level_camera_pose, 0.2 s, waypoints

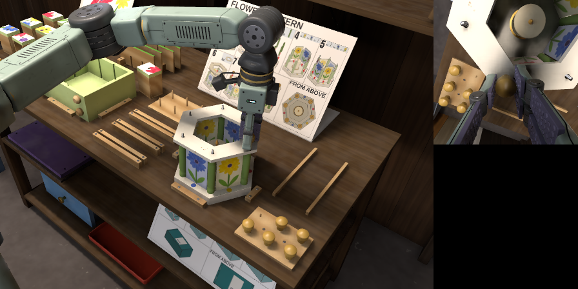R 93 537 671, 0 100 0, 20 0 98, 23. Camera 701, 3 64 77, 100 -4 0
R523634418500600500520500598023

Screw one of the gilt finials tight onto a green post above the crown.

R523634418500600500520500598033
